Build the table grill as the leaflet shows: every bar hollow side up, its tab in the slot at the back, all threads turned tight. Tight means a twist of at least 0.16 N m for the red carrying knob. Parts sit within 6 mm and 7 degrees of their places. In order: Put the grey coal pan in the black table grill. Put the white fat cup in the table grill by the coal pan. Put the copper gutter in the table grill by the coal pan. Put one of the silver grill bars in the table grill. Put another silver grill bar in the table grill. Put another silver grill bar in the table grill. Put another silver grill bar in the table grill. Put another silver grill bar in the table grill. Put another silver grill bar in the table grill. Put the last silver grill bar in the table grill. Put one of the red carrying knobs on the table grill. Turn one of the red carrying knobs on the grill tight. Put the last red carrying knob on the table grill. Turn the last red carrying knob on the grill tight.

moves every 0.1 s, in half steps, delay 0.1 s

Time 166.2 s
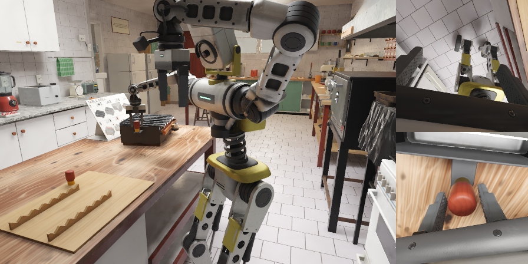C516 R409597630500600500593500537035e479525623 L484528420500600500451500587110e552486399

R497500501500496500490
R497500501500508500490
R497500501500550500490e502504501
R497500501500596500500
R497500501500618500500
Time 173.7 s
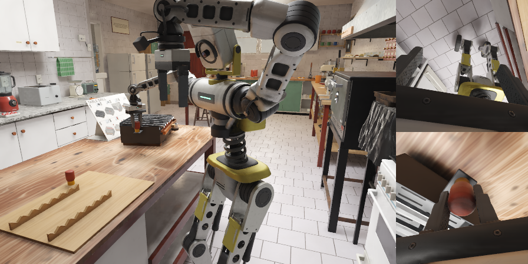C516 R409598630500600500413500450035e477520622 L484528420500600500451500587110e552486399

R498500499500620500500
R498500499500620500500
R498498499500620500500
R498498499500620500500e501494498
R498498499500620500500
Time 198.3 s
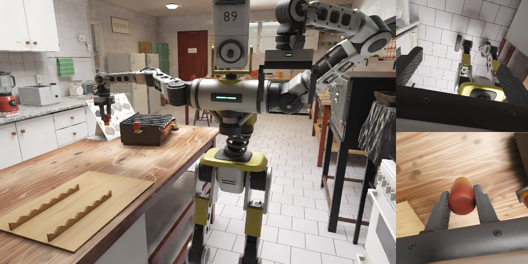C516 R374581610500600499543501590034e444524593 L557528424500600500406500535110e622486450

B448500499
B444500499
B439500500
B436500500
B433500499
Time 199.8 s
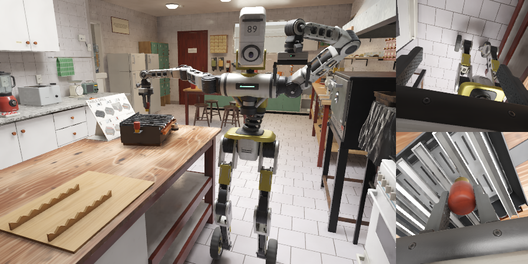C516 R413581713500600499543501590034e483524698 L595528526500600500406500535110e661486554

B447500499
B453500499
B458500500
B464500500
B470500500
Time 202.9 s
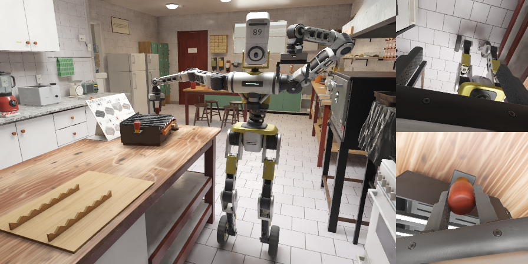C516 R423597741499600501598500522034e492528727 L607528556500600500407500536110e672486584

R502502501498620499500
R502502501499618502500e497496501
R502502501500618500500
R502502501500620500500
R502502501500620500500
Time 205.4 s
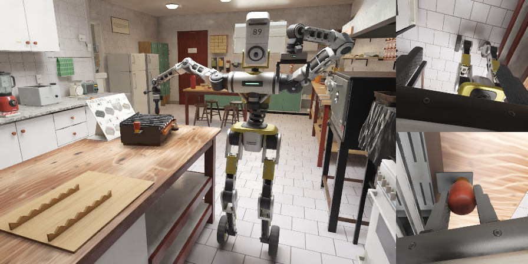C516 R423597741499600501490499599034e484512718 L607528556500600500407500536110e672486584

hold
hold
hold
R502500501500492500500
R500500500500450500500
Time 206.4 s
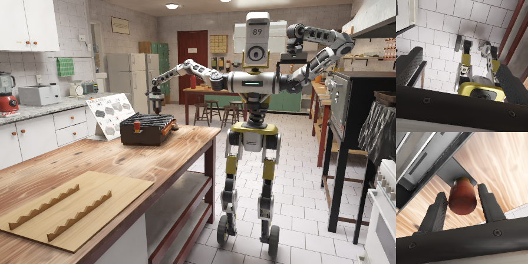C516 R423597741500600500414500552046e486515720 L607528556500600500407500536110e672486584

R500500500500382500500
R500500500500382500500
R500500500500380500500e510518511
R500500500502380501500
R500500500502380501500
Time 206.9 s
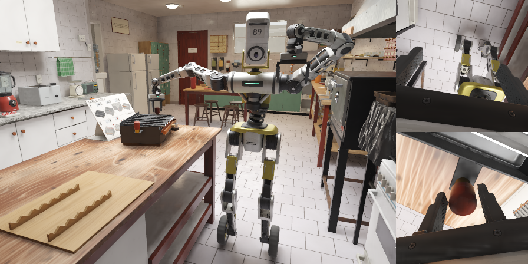C516 R423597741499600500423500437046e490520724 L607528556500600500407500536110e672486584

R500500500500380500500
R500500500500380500500e505520509
R500500500500380500500
R500502500500382500500
R500500500502382501500
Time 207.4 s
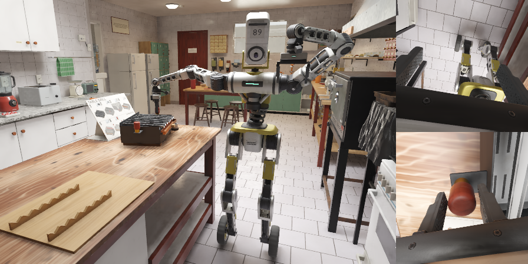C516 R423597741500600500524500403046e491524726 L607528556500600500407500536110e672486584

R500500500502380501500
R500500500501380498500e503516503
R500500500501380498500
R500500500500380500500
R500500500500380500500
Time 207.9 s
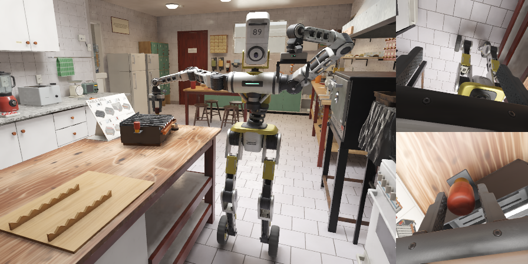C516 R423597741499600500598501479046e492527727 L606528556500600500407500536110e672486584

R500500500500388500460
R500500500500430500460
R500500500500476500460
R502500501501496498490
R502500501501508498490
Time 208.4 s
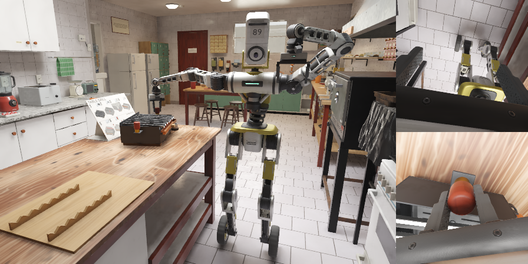C516 R423597741499600500595501532034e493528727 L607528556500600500407500536110e672486584

R502500501500550500490e499504502
R502500501500596500500
R502500501500618500500
R502500501500620500500
R502500501498620499500
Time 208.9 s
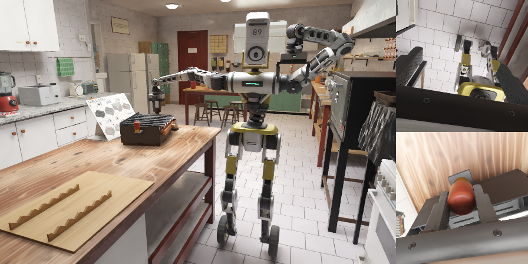C516 R423597741499600501589501454034e492527727 L606528556500600500407500536110e672486584

R502500501498622499500e497492497
R502500501500622500500
R502500501500622500500
R502500501498622499500
R503500499498622499500e495490496
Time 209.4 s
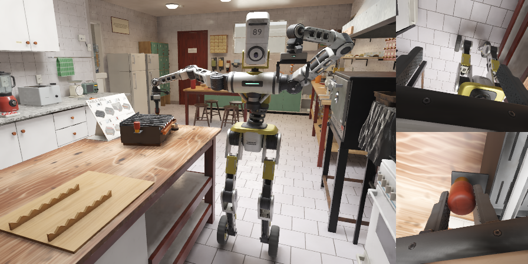C516 R422597741499600500509501400034e491524726 L606528556500600500407500536110e672486584

R503500499498622499500
R503500499498622499500
R503500499498620499500
R503500499498620499500e499488493
R503500499499622502500
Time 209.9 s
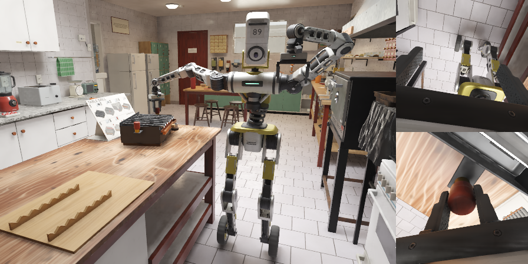C516 R423597741500600501409500459034e489520724 L606529556500600500407500536110e672486584

R503500499499622502500
R503500499497622501500
R503498499498622499500
R503498499500620500500e490484489
R503498499500620500500
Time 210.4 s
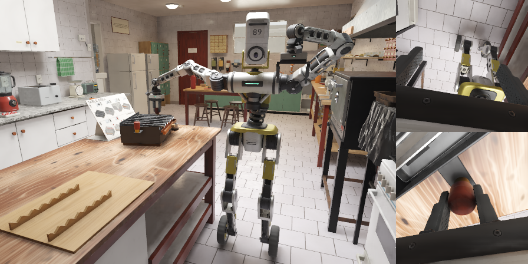C516 R423597741499600500423499564034e487515721 L606528556500600500407500536110e672486584

R501498498500622500500
R500498500500614500500
R500498500500572500500
hold
R502498501500504500500
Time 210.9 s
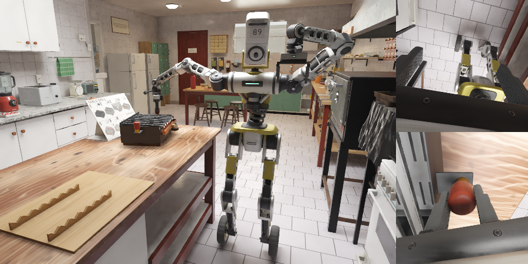C516 R423597741500600501490499599034e484512717 L606528556500600500407500536110e672486584

hold
R500498500500500500512
Re504506506
hold
hold
R500500500500492500500
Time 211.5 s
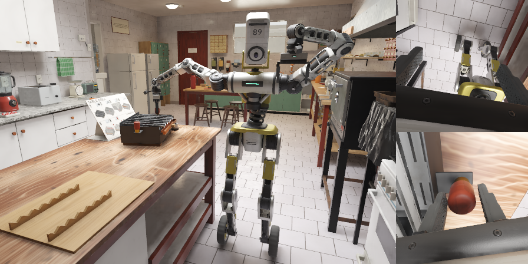C516 R423597741499600500490499599046e485513718 L607528556500600500407500536110e672486584

R501500498500450500500
R501500498500404500500
R500502500500384500500
R500502500501382498500
R500500500501382498500e513520515
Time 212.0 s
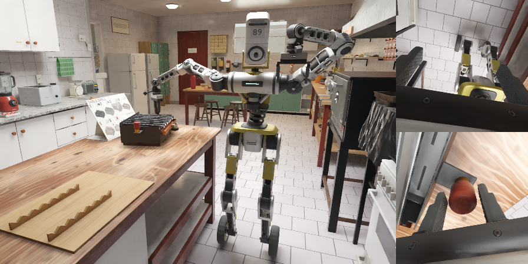C516 R423597741499600500428499570046e487515721 L607528556500600500407500536110e672486584

R500498500500380500500
R501500503500380500500
R500500500500380500500
R498500499500380500500
R500500500502380501500
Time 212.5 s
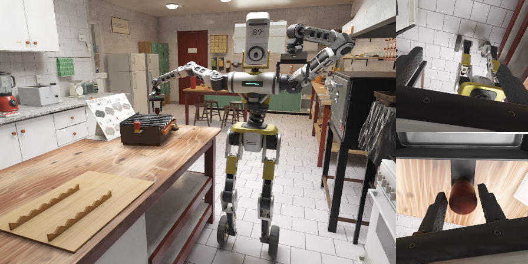C516 R423597741500600500406500465046e489520724 L607528556500600500407500536110e672486584

R500500500502380501500e510518511
R500500500500380500500
R500500500500382500500
R500500500500382500500
R500502500500380500500
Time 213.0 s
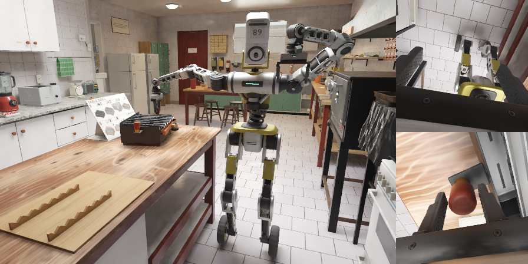C516 R423597741499600500490500400046e491524726 L607528556500600500407500536110e672486584

R500502500500380500500
R500500500500380500500e504518506
R500498500502380501500
R500500500502380501500
R500500500501380498500
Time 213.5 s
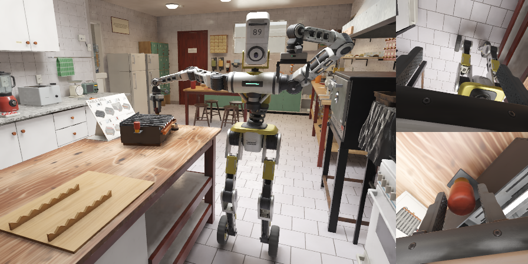C516 R423597741499600500586501448046e493527727 L607528556500600500407500536110e672486584

R500500500501382498500
R500500500500390500460e503512503
R500500500500430500460
R500500500500474500460
R502500501500496500490
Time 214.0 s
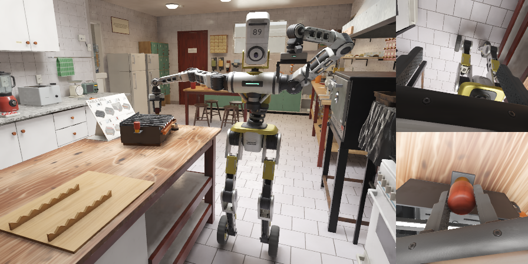C516 R423597741499600500595501532034e493529728 L607528556500600500407500536110e672486584

R502500501500508500490
R502500501500550500490
R502500501500596500500
R502500501500618500500e498496499
R502500501498622499500
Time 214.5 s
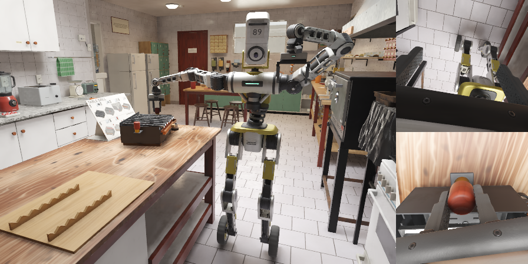C516 R423597741499600500599501486034e492528727 L606528556500600500407500536110e672486584

R502500501498622499500
R502500501500620500500
R502500501500620500500
R502500501500622500500
R502500501498622499500e495490496
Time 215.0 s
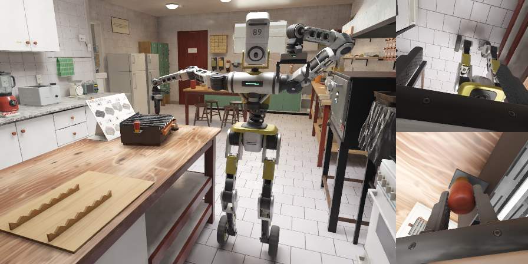C516 R422597741499600500530501405034e491524726 L606528556500600500407500536110e672486584

R502500501498620499500
R503500499498620499500
R503500499498620499500
R503500499498620499500e498490495
R503500499498620499500
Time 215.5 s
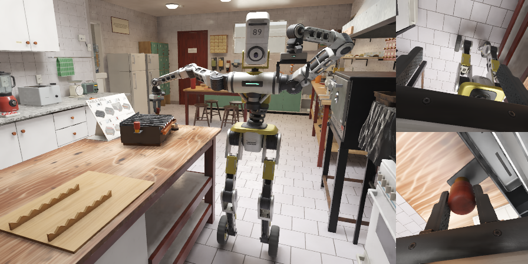C516 R423597741499600501427500432034e490521724 L606528556500600500407500536110e672486584

R503500499498620499500
R503500499499620502500
R503500499499620502500
R503500499500620500500e492486490
R503500499500620500500
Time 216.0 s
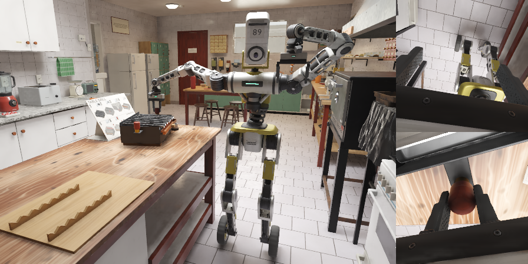C516 R423597741499600500407499536034e488517722 L606528556500600500407500536110e672486584

R502498501500620500500
R502498501500620500500
R502498501500612500500
R502498501500570500500e494492493
R502498501500526500500
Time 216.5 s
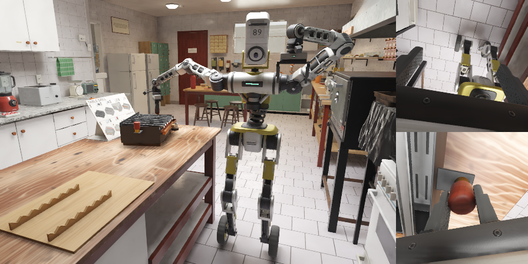C516 R423597741500600501485499599034e485513718 L606528556500600500407500536110e672486584

hold
hold
R502498501500500500512
hold
hold
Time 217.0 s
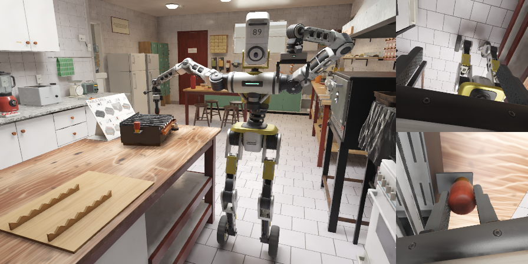C516 R423597741500600501490499600046e485513718 L606528556500600500407500536110e672486584

hold
R499502497500490500500
R499500497500448500500
R500500500500406500500
R500500500500386500500
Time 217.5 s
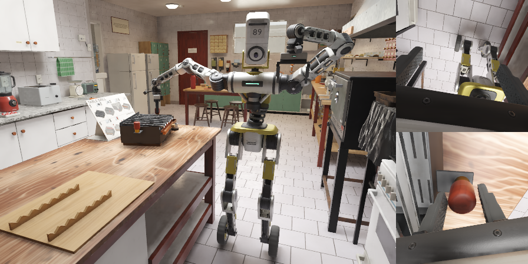C516 R423597741499600501465499594046e486514719 L607528556500600500407500536110e672486584

R500500500500380500500e513522519
R500500500501380498500
R499500502500380500500
R500500500500380500500
R500500500502382501500
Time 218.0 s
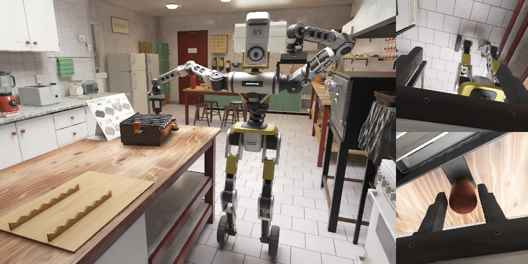C516 R423597741500600500400500509046e489518723 L607528556500600500407500536110e672486584

R500500500502382501500e510516511
R500500500500380500500
R500500500500380500500
R500500500500380500500
R500500500501380498500
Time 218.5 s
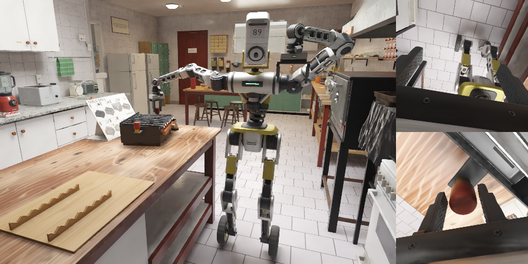C516 R423597741499600500448500415046e491522725 L607528556500600500407500536110e672486584

R498500499500380500500e504518506
R498502499500380500500
R500502500502380501500
R500500500502380501500
R500498500500382500500e502516505
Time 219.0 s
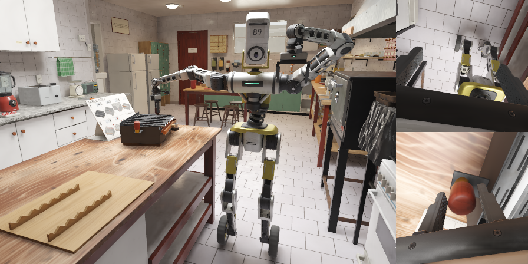C516 R423597741499600500555501416046e492526727 L607528556500600500407500536110e672486584

R502500501500382500500
R502500501500380500500
R500500500501380498500
R498500499501388498460
R498500499500430500460
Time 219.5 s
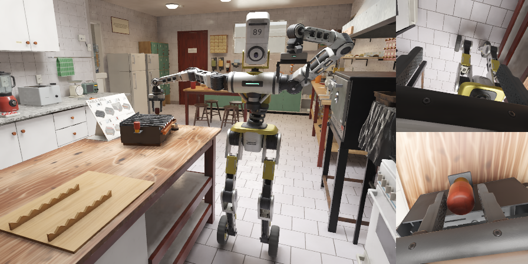C516 R423597741500600500599500512046e492528727 L607528556500600500407500536110e672486584

R502500501500476500464
R502500501500496500500
R502500501500508500500
R502500501500550500500e504504502
R502500501500596500500
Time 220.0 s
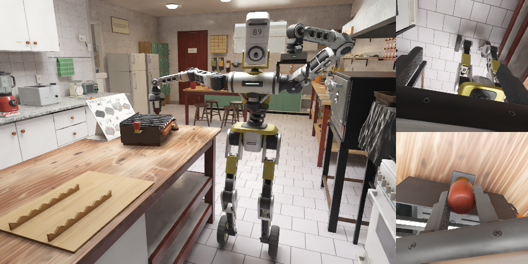C516 R423597741500600500595500530034e492529727 L606528556500600500407500536110e672486584

R502500501500618500500
R502500501500620500500
R502500501500620500500
R502500501500622500500e501492498
R502500501500622500500
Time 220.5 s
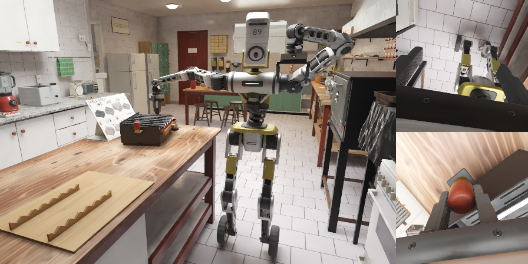C516 R422597741500600500577500436034e492526727 L606528556500600500407500536110e672486584

R502500501500622500500
R502500501500622500500
R503500499500622500500
R503500499500622500500e495488496
R503500499500620500500
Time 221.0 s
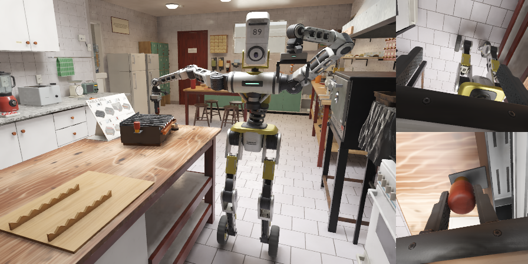C516 R422597741499600500464500407034e491523725 L606528556500600500407500536110e672486584

R503500499498620499500
R503500499498620499500
R503500499500622500500e497484492
R503500499500622500500
R503500499497620501500
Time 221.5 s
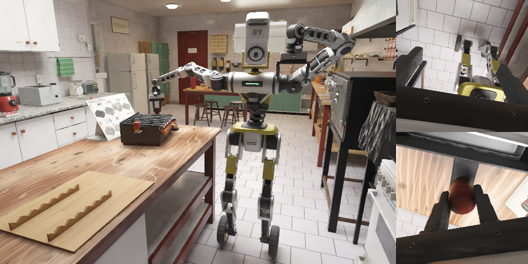C516 R423597741500600501400500492034e489519723 L606528556500600500407500536110e672486584

R503498499499620502500
R501498498500620500500e493486490
R501498498500622500500
R501498498500622500500
R500498500500612500500
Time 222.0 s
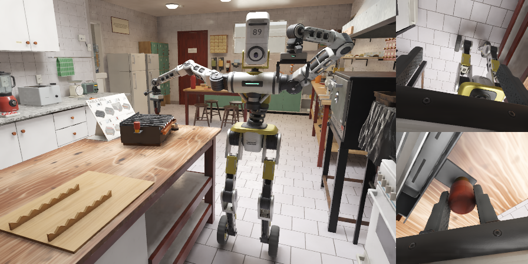C516 R423597741500600500450500586034e486514720 L606528556500600500407500536110e672486584

R500498500500570500500
hold
hold
hold
R500498500500500500512
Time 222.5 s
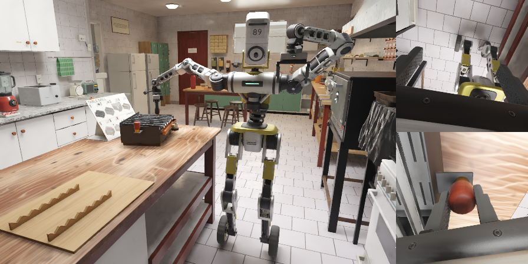C516 R423597741500600500489500599034e485513718 L607528556500600500407500536110e672486584

hold
hold
hold
R502500501500474500500
R502500501500426500500
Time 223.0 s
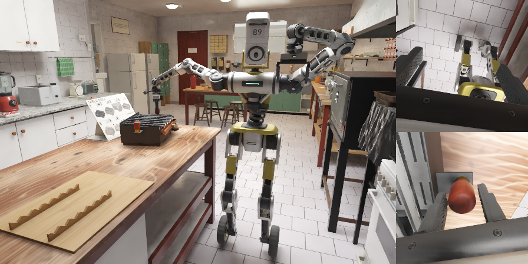C516 R423597741500600500482500598046e485513718 L607528556500600500407500536110e672486584

R501500498500394500500e514516517
R498502499500384500500
R500502500500382500500
R500500500500382500500
R500500500500382500500
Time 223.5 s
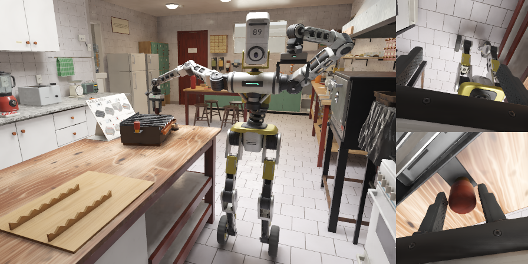C516 R423597741500600500406500533046e488517722 L607528556500600500407500536110e672486584

R500500500502382501500e510522516
R500500500502382501500
R500500500500382500500
R500500500501382498500
R500500500500382500500
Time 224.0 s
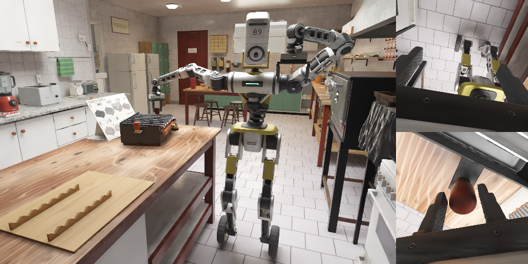C516 R423597741500600500421500439046e490521725 L607528556500600500407500536110e672486584

R500500500500382500500
R500500500500382500500
R500500500502382501500e505518509
R500500500500382500500
R500500500500382500500
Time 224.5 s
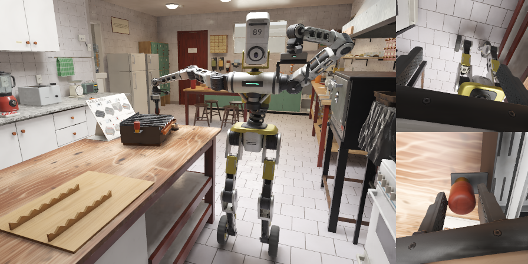C516 R423597741500600500530500405046e492526727 L607528556500600500407500536110e672486584

R500500500500382500500
R500500500500382500500
R499500502500382500500
R500500500500382500500e503514503
R501500498500382500500
